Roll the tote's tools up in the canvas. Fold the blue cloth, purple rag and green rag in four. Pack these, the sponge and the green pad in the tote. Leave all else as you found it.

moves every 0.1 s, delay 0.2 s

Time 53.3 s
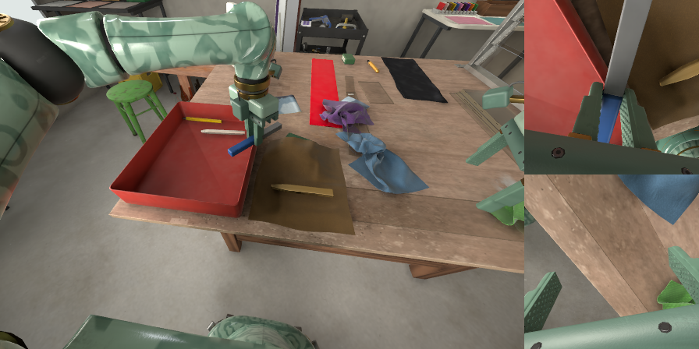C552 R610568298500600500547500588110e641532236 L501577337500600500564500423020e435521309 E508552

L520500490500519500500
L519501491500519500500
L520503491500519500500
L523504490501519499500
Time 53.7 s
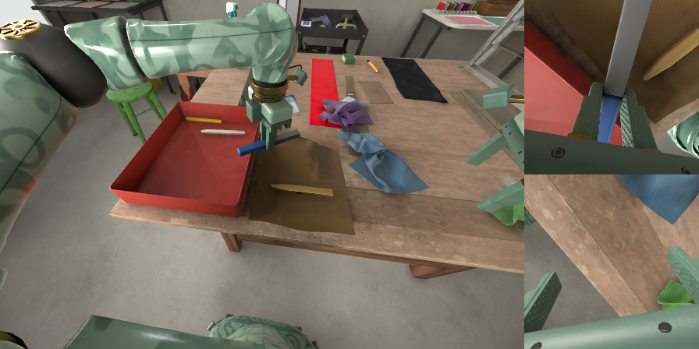C552 R610568298500600500547500588110e641532236 L510577333500600500540500408020e442523310 E508552

L527509489501519500500
L531513489500519500500
L531516490500519500500
L528519492500518499500
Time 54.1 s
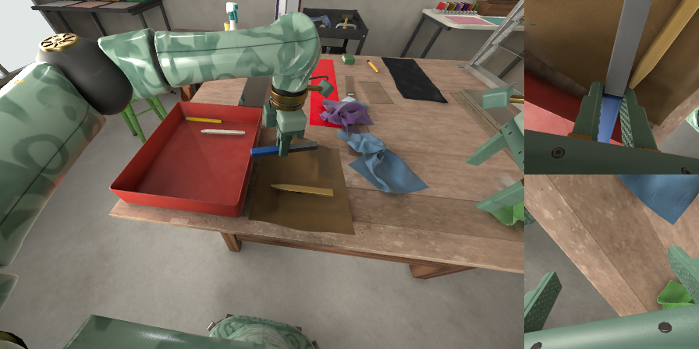C552 R610568298500600500547500588110e641532236 L521580329500600500510500401020e453528310 E508552

L522527493500513499500
L516533495501508499500
L509532498
L503525499
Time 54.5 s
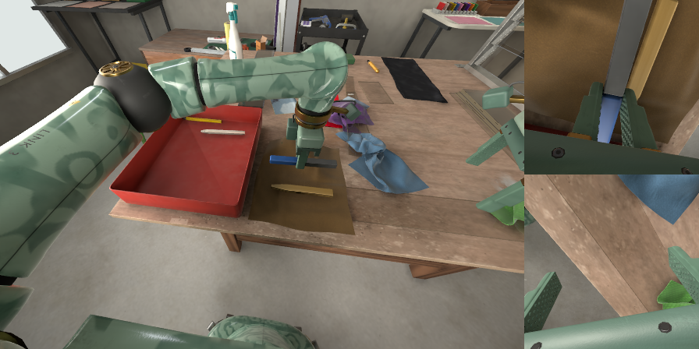C552 R610568298500600500547500588110e641532236 L531588326500600500489500401020e461534309 E508552

L500514500
hold
hold
L499499499
